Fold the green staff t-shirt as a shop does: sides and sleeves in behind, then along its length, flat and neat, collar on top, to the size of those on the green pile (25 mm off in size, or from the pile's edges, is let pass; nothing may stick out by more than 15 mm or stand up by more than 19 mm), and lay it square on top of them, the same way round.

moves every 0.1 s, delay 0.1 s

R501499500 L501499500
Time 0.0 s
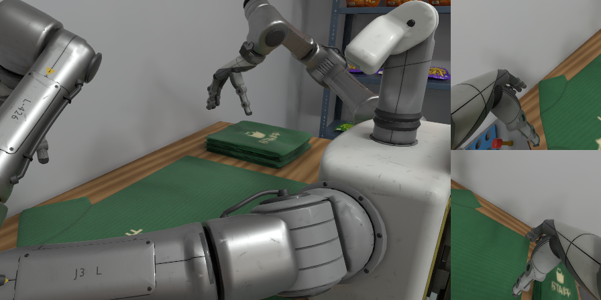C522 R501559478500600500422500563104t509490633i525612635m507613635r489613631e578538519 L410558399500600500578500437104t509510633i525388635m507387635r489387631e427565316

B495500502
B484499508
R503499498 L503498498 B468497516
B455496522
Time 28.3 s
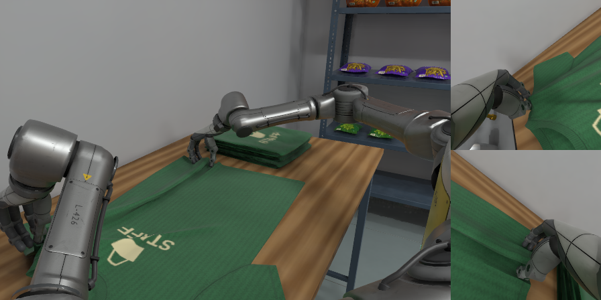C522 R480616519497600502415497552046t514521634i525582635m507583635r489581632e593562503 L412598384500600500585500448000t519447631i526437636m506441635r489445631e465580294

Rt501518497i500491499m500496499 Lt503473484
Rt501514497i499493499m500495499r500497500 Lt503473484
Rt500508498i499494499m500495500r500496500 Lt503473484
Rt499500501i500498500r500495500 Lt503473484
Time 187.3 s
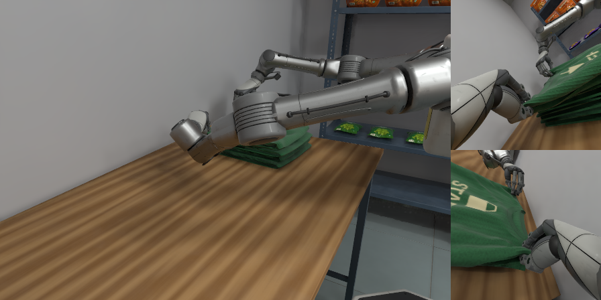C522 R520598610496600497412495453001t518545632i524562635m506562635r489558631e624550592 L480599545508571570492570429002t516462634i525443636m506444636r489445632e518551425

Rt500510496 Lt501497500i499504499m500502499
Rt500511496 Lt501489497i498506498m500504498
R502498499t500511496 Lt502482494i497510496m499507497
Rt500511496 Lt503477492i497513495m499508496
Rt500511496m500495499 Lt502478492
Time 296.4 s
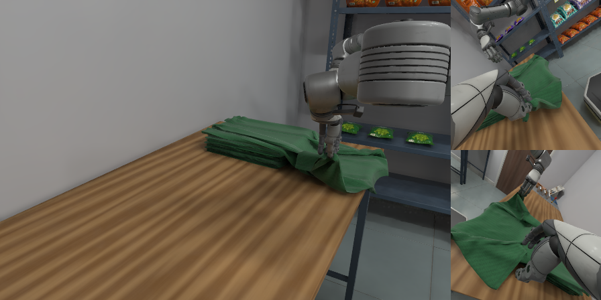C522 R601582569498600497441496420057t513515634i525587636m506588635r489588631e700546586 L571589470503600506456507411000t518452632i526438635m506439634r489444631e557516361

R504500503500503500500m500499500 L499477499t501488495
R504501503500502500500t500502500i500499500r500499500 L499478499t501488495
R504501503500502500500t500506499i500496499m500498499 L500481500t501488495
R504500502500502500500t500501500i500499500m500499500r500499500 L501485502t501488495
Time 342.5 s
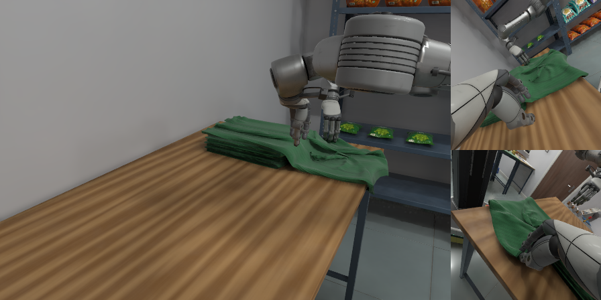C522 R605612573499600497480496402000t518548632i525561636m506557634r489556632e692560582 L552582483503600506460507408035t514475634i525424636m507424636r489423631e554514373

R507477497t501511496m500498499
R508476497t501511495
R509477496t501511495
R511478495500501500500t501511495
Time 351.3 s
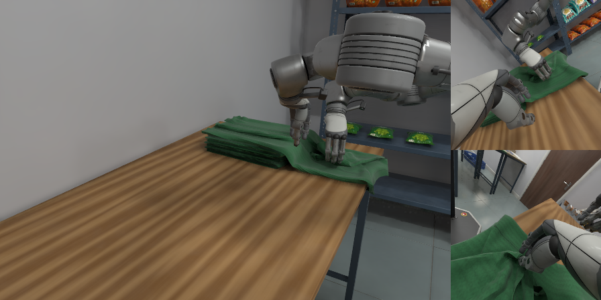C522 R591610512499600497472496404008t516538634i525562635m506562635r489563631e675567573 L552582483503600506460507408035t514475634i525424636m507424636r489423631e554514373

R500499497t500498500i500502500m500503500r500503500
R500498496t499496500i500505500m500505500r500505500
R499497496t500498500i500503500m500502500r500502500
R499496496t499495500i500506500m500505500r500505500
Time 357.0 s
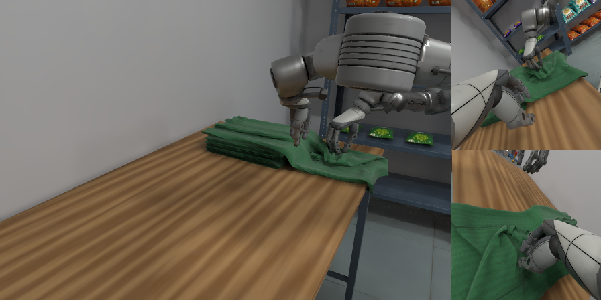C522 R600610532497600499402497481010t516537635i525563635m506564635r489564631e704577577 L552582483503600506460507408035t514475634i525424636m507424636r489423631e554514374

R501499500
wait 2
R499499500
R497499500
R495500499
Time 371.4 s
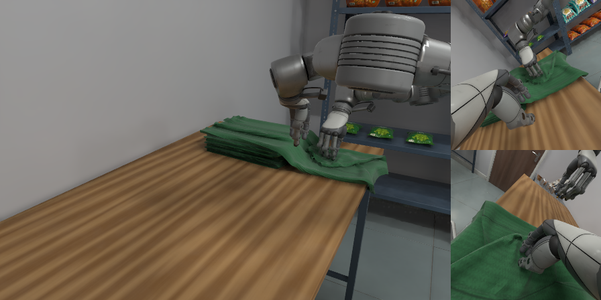C522 R592612526498600498434497425011t516537635i525563635m506564636r488564631e689569578 L552582483503600506460507408035t514475634i525424636m507424636r489423631e554514374

R505490500m500500499
R513495501t500501499
R522498502
R526500503
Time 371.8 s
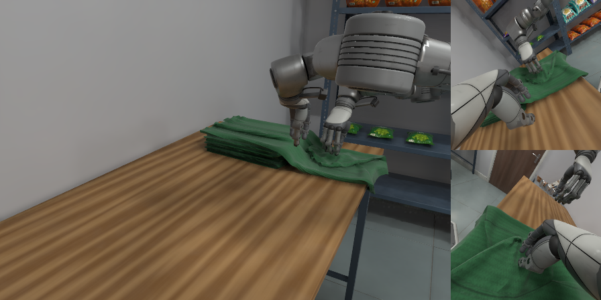C522 R595608527497600498434497425010t516537634i525563635m506564635r488565632e691566580 L552582483503600506460507408035t514475634i525424636m507424636r489423631e554514373

R525500503
R516502502
R508506501
R502511500
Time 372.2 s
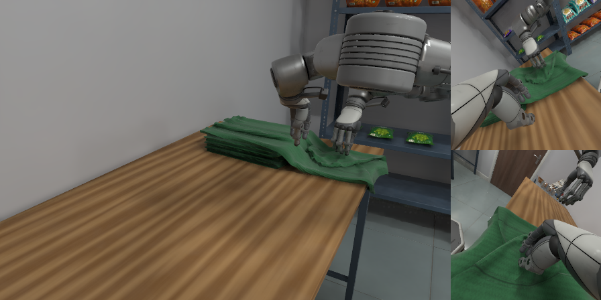C522 R604609528497600498434496425010t516538634i525563635m506564635r488565632e700566582 L552582483503600506460507408035t514475634i525424636m507424636r489423631e554514373

R501515500
R501515499
R501511499
hold
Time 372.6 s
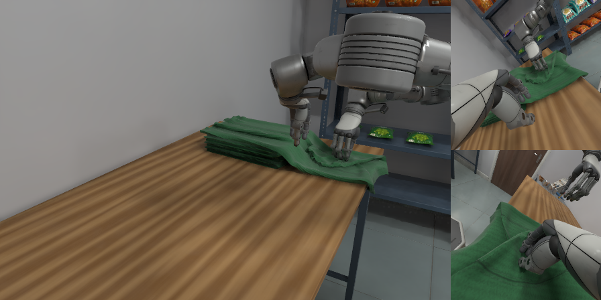C522 R604615528498600497434496425010t516538634i525563635m506563635r488565632e701569581 L552582483503600506460507408035t514475634i525424636m507424636r489423631e554514374

R501502500
Rt500499501m500501501
Rr501499499
Ri500501501
R502498500
R502493501t500497500i500502500m500502500r500501500
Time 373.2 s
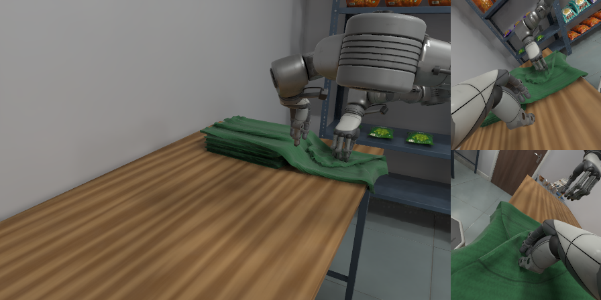C522 R604615528497600498434496425009t516538634i525563635m506563635r489564631e701569581 L552582483503600506460507408035t514475634i525424636m507424636r489423631e554514374

R502486502i500502500m500502500
R502479503i500501500m500501500
R503475505i500501500m500501500r500502500
R503475507t500499500i500501500m500501500
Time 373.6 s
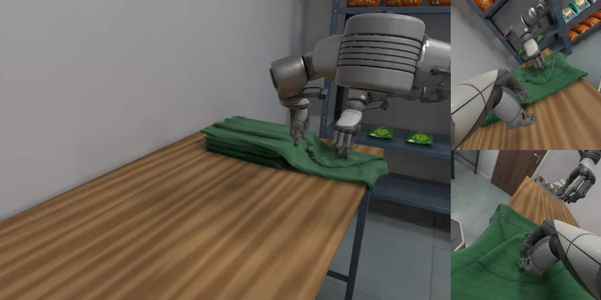C522 R604610529498600498434497425014t516536634i525565636m506565635r489565631e701566582 L552582483503600506460507408035t514475634i525424636m507424636r489423631e554514374

R503477508500501500500t500498500i500502500m500502500r500503500
R502478510t500499500m500501500r500501500
R502479513499502500500t500498500i500502500m500502500r500502500
R501480515499503500500t500499500m500501500
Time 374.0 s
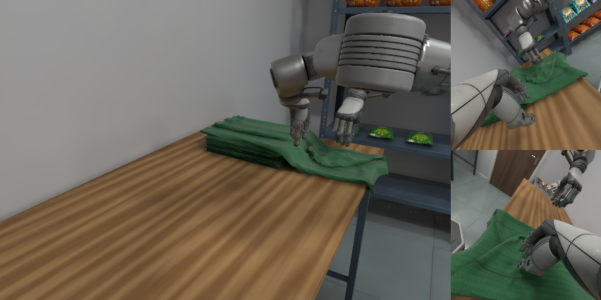C522 R605601532497600498433497426017t516534634i525567636m506567635r489568631e703560584 L552582483503600506460507408035t514475634i525424636m507424636r489423631e554514373

R500481518500504500500t500497500i500503500m500503500r500503500
R500481520500505500500t500499500i500501500m500501500r500501500
R499482522500506500500t499496500i500503500m500504500r500504500
R499484524499507500500t500499500i500501500m500501500r500501500
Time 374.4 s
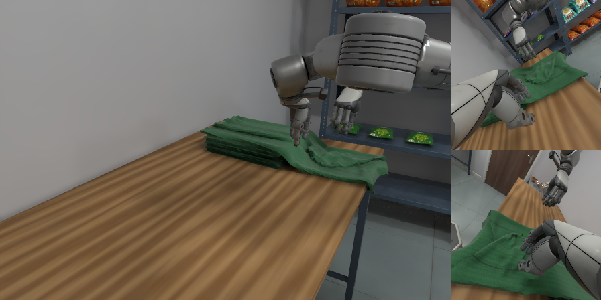C522 R605593540497600497429496429021t515532634i525569636m506569635r489570631e705554586 L552582483503600506460507408035t514475634i525424636m507424636r489423631e554514373

R498485526499508501500t499496500i500504500m500504500r500504500
R497486528500509501500t500499500i500501500m500501500r500501500
R496487530500509501500t499496500i500504500m500504500r500504500e505490502
R496488532500509501500t500499500i500501500m500501500r500501500e504489502
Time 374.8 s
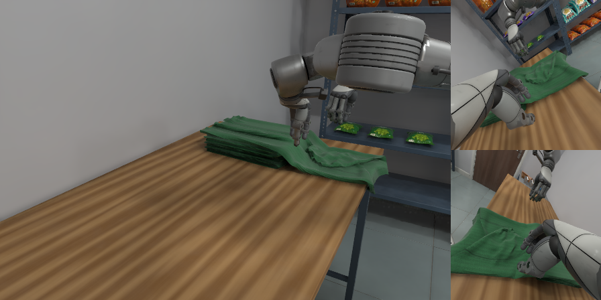C522 R604587550496600496422494438028t515529634i525572636m507573635r489573631e709550587 L552582483503600506460507408035t514475634i525424636m507424636r489423631e554514373

R497491530500509501500t499496500i500504500m500504500r500503500
R497493527500509501500t500499500i500501500m500501500r500500501
R498495521500507501500t499496500i500504500m500503500r500504500
R499497514500504500500m500503500
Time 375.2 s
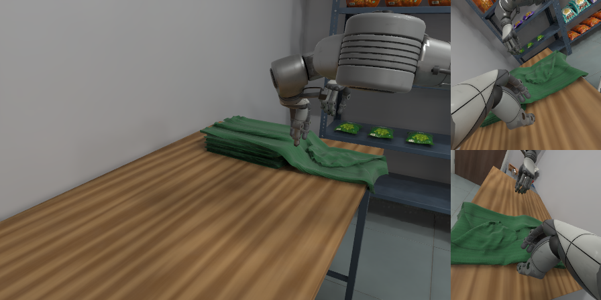C522 R602583563494600496415493449034t514526634i525576636m507576635r489576631e711547587 L552582483503600506460507408035t514475634i525424636m507424636r489423631e554514373

R500499507500502500500
R500499502
hold
hold
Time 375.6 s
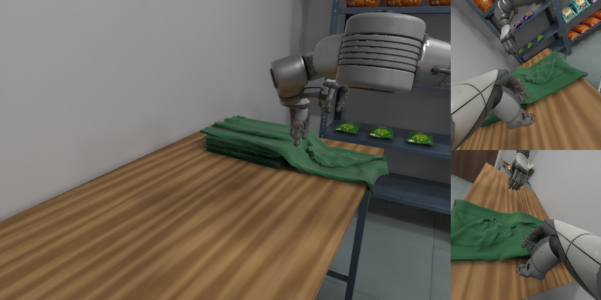C522 R601582567494600496413493452039t514523634i525578636m507579635r489579631e712546588 L552582483503600506460507408035t514475634i525424636m507424636r489423631e554514373

B502500500
B509500500
B519500500
B530500500
B538500500
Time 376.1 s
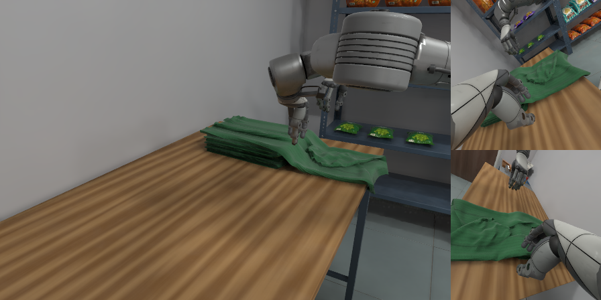C522 R599582569493600497413493452039t514523634i525578636m507579635r489579631e709546590 L550581484502600507460507408035t514475634i525424636m507424636r489423631e551514376

B545500500
B550500500
B552500500
B551500500
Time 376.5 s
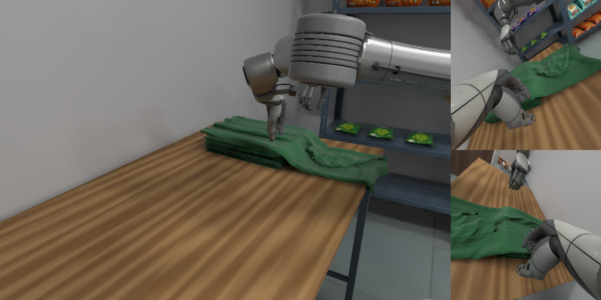C522 R583582580494600496413493452039t514523634i525578636m507579635r489579631e694546600 L534582495503600506460507408035t514475634i525424636m507424636r489423631e536514386

B549500500
B545500500
B538500500
B529500500
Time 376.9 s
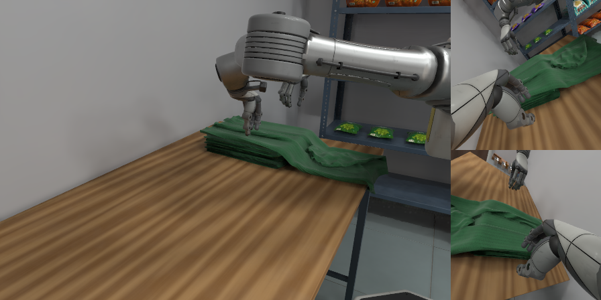C522 R566582592494600496413493452039t514523634i525578636m507579635r489579631e677546612 L517582507503600506460507408035t514475634i525424636m507424636r489423631e519514397

B519500500
B509500500
hold
hold
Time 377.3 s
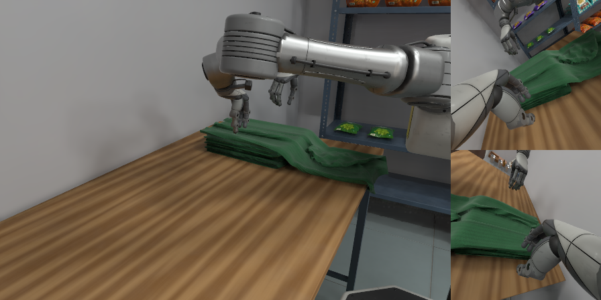C522 R559582597494600496413493452039t514523634i525578636m507579635r489579631e670546617 L510582512503600506460507408035t514475634i525424636m507424636r489423631e512513402

hold
hold
R498500500500501500500 L499500502500498500500
R497499499500503500500 L499499504500496500500t500501500i500499500m500499500r500499500
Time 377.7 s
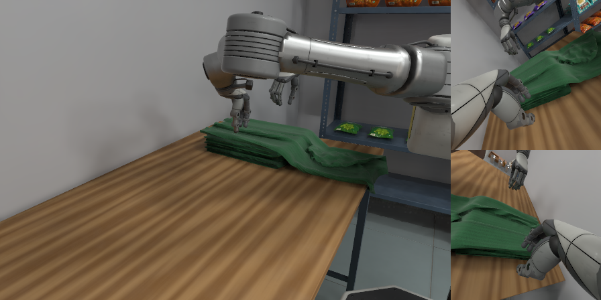C522 R559582596494600496413493452039t514523634i525578636m507579635r489579631e670546617 L510582512503600506460507408035t514475634i525424636m507424636r489423631e512514403

R495498499500504500500t500498500i500502500m500501500r500502500 L499498506500494500500t500502500i500498500m500498500r500498500
R493498500500505500500t500499500i500501500m500501500r500501500 L498498509500492500500t500501500i500499500m500499500r500499500
R491498500501507500500t500498500i500502500m500502500r500502500 L497498511500490500500t500503500i500498500m500498500r500498500
R490497500501508499500t500499500i500500499m500501500r500500501 L497498513500488501500t500501500i500499500m500499500r500499500
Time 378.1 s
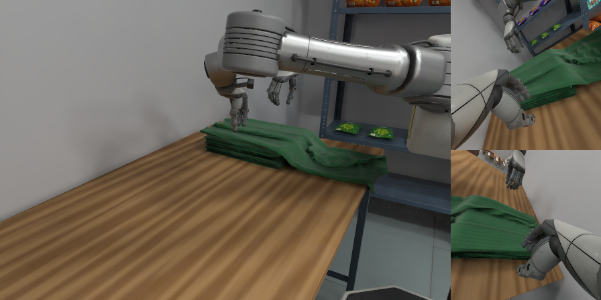C522 R557582597494600496410493457041t514522634i525580636m507579635r489580631e668547617 L509582515502600506468507405038t514476634i525422636m507422636r489421632e512513404

R489497500501508499500t500497500i500503500m500503500r500503500 L497498514500488501500t499503500i500497500m500497500r500497500
R489497500500508500500t500499500i500501500m500501500r500501500 L497498514500488500500t500501500i500499500m500499500r500499500
R489498500500508500500t500497500i500503500m500503500r500503500 L496498513500487500500t499503500i500497500m500497500r500497500
R489498500501509500500t500499500i500501500m500501500r500501500 L496498513500487501500t500501500i500500499m500500499r500500499e499495513
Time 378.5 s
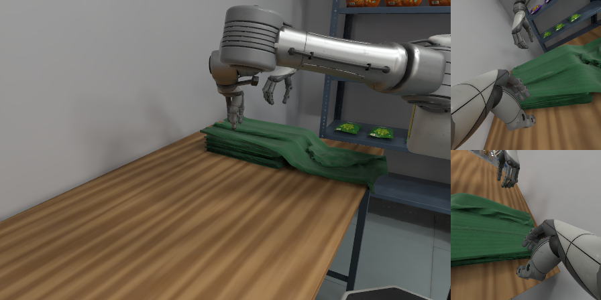C522 R552581597495600498406494467046t514520634i525582636m507582635r489582631e664547616 L507581520501600506485506401042t514478634i525420636m507420636r489419632e511511408

R489498500501509500500t500497500i500503500m500503500r500503500 L496498514500488501500t499504500i500497500m500497500r500497500
R489497500500508500500t500499500i500501500m500501500r500501500 L496497514500488501500t500501500i500499500m500499500r500499500
R489497500500508500500t500497500i500503500m500503500r500503500 L496498514500488500500t499503500i500496500m500496500r500496500
R489498500501508500500t500499500i500501500m500501500r500501500 L496498513500487500500t500501500i500499500m500499500r500499500
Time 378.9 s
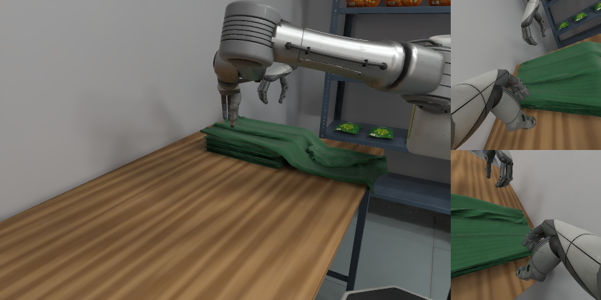C522 R548581597495600498402495479050t513518634i525584635m507584636r489585631e660548616 L505581526500600505503505400047t513481634i525418636m507418635r489417631e511509413

R489498500501508500500t499497500i500503500m500503500r500503500 L496498513500487500500t499504500i500496500m500496500r500496500
R490497500501508499500t500499500i500501500m500501500r500501500 L496498513500488501500t500501500i500499500m500499500r500499500
R491498500500507499500t500497500i500503500m500502500r500503500 L497498512500489501500t499504500i500496500m500496500r500496500
R492499500500506500500t500499500i500501500r500501500 L497498510500491500500t500501500i500499500m500499500r500499500
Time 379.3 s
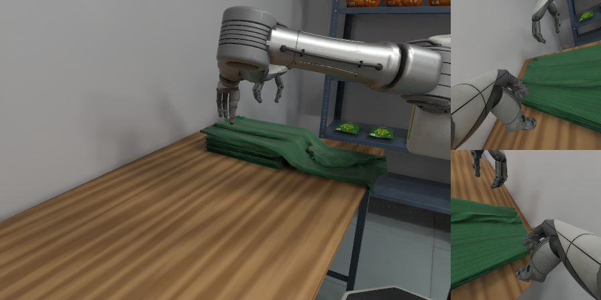C522 R543580598496600499400496491055t513516634i525586635m507587636r489587631e655549615 L503580532500600504521504402053t513484634i525414636m507414635r489414631e510512418

R494498500501505500500t500498500i500502500m500502500r500502500 L498499508500493500500t500503500i500497500m500497500r500497500
R496498499501504500500 L499499505500495500500
R498498499 L500499502r500499500
hold
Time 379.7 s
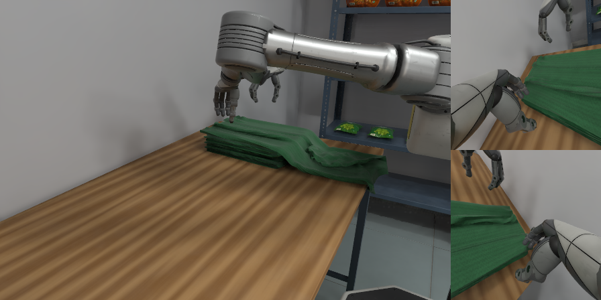C522 R540580598497600500400497499058t513514634i525588635m507589636r489589631e652549614 L502580536499600504532504405059t512486634i525412636m507412635r489411631e509513422

hold
hold
L503499499500502500500t500498500i500501500m500501500r500501500
L506499499500504500500t500493500i499503500m500502500r500504500
L509499499500507500500t501497500i500503500m500503500r500503500
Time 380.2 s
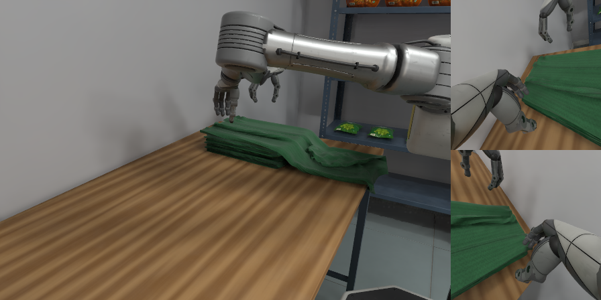C522 R539580598497600500400497499059t513514634i525588635m507589636r489589631e652549614 L502580536499600504531504405059t512487634i525411636m507411635r489411631e509513422

L512500498500509500500t500498500m500501500r500505500
L515501498500511500500t500494499i500504500m500503500r500504500
L516503499500512500500t500498500i500503500r500502500
L516504499500513500500t501496500i500505500m500505500r500504500e500497504
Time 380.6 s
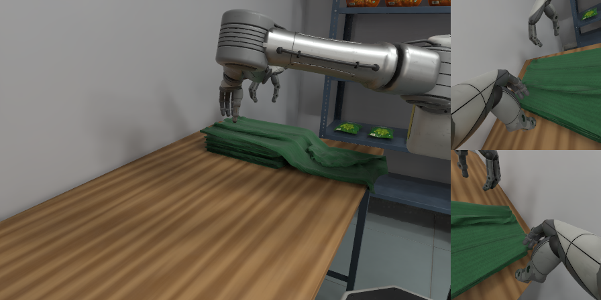C522 R539580598497600500400497499059t513514634i525588635m507589636r489589631e652549614 L507580536500600504519504402051t513482634i525415636m507414635r489416631e510512422

L517505499500513500500t501497500i500505500m500505500r500505500e500497504
L517505499500512500500t501496500i500506500m500505500r500505500e500498506
L517506499500512500500t501496500i500506500m500505500r500505500
L516507499500512500500t501497500i500506500m500505500r500505500
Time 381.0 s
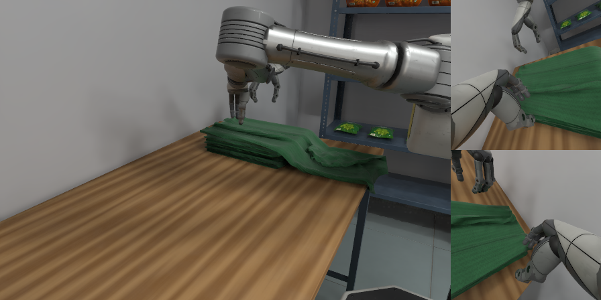C522 R539580598497600500400497499059t513514634i525588635m507589636r489589631e652549614 L513583536500600504501504400040t514477634i525421636m507420635r489422631e510511423

L516508500500511500500t501496500i500506500m500505500r500505500
L516508500500511500500t501496500m500505500r500504500
L517509500500511500500t501496500i500504500m500505500r500504500
L516509500500511499500t501496500i500503500m500505500r500503500
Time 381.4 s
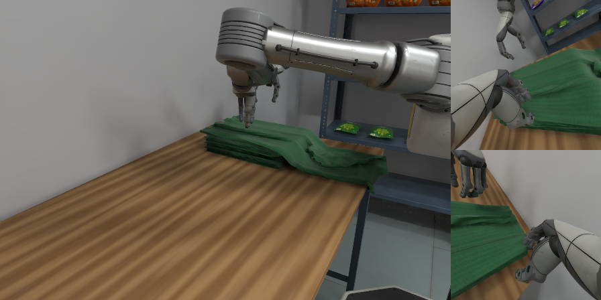C522 R539580598497600500400497499059t513514634i525588635m507589636r489589631e652549614 L520586536500600504484504401029t515472634i525429636m507426635r489428631e510512425

L516510500500510499500t501496500i500504500m500505500r500504500
L516511500500510500500t501496500m500504500
L516511500500510500500t501496500i500503500m500504500r500504500
L515512500500510500500t499500500m500501500
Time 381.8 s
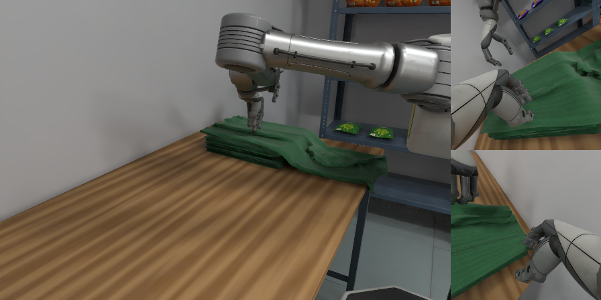C522 R539580598497600500400497499059t513514634i525588635m507589636r489589631e652549614 L526591537501600504469504405018t516468634i525433636m507433635r489432631e509514428

L515513500500510500500t500496499i499504499m500502499r500502500
L514515500500509500500t500499500i500502500m500502500
L512515501500507500500m499500500r500501500
L509513501500505500500t500497500i500502500m500501500e500507510
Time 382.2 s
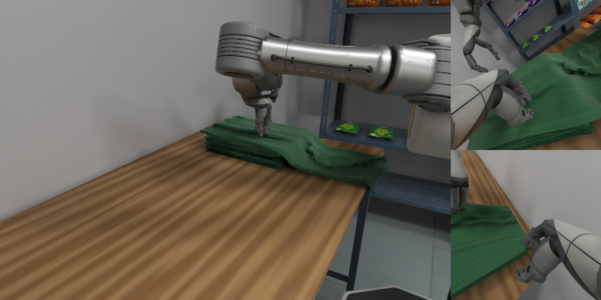C522 R539580598497600500400497499059t513514634i525588635m507589636r489589631e652549614 L532596537502600503456504410012t516464634i524437635m507435635r489435631e509518431

L507509500500503500500t500500501i500500499e500505507
L504504499500502500500t500499500i500502500r500502500
Lt500495499i500504500m500502500r500505500
Lt501490497i499506499m500503500r500506500
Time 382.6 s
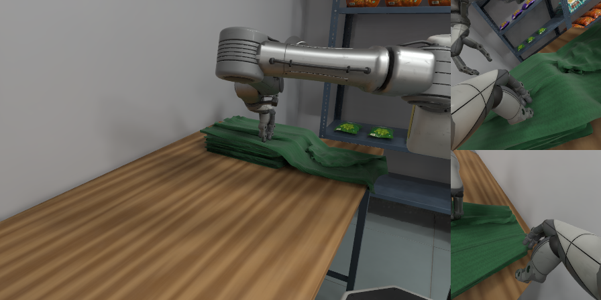C522 R539580598497600500400497499059t513514634i525588635m507589636r489589631e652549614 L535601538502600503451504413011t516464635i525437635m507436635r489436631e509520433

Lt501493498r500506500
Lt500497499i500502499
Lt499502501i500499500
L501499500t499503501r500501500
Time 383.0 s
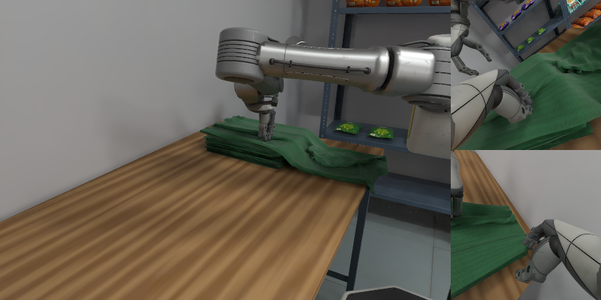C522 R540580598497600500400497499059t513514634i525588635m507589636r489589631e652549614 L535601537502600503451504413000t518457632i524443634m507439635r489443631e509520433

L502499502i500499501
L504499504r500501500
L505500505t500502500
L505500507
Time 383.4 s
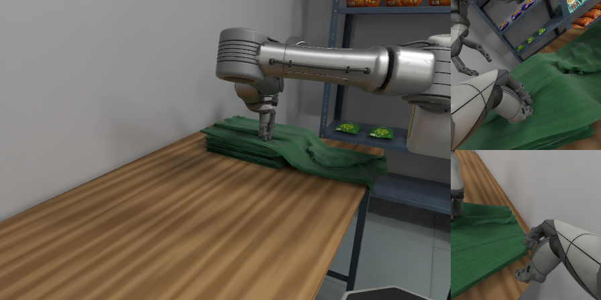C522 R539580598497600500400497499059t513514634i525588635m507589636r489589631e652549614 L535601538502600503451504413003t517459633i524442635m507439635r489444631e509521434

L506500508
L507499508
L507499508
L506499508
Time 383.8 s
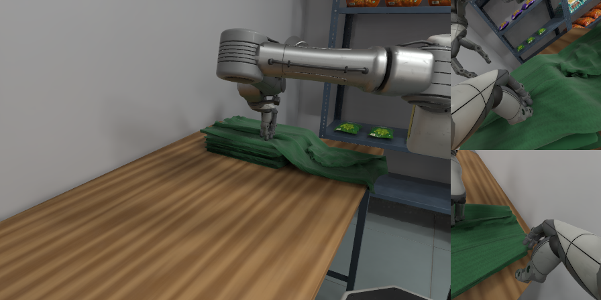C522 R539580598497600500400497499059t513514634i525588635m507589636r489589631e652549614 L537601542502600503451504413004t517461634i524442635m507440635r489445631e509521438

L506500508
L507500509
L506500509
L506499508
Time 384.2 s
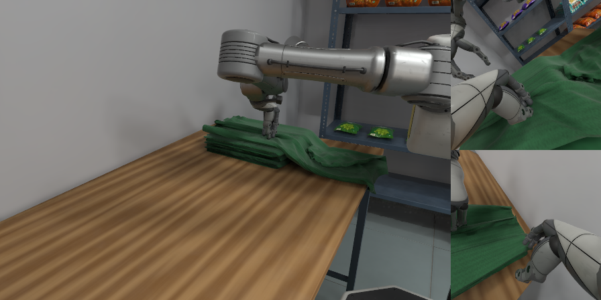C522 R539580598497600500400497499059t513514634i525588635m507589636r489589631e652549614 L540601546502600503451504413004t517462634i524442635m507440635r489445631e510522442

L507499508e502500511
L507500508e503499514
L506500508e503500513
L506500508e502503509
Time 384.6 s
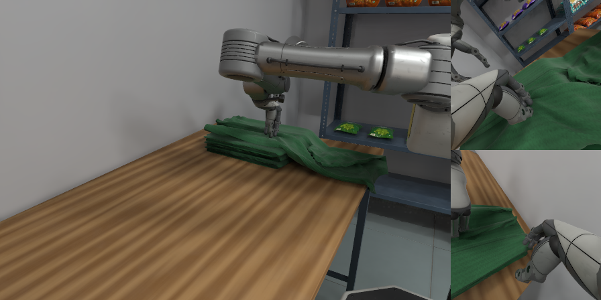C522 R539580598497600500400497499059t513514634i525588635m507589636r489589631e652549614 L542601550502600503451504413004t517462634i524442635m507440635r489445631e510521446

L505499507t500499501
L504500505
L504500503
Lr500501500
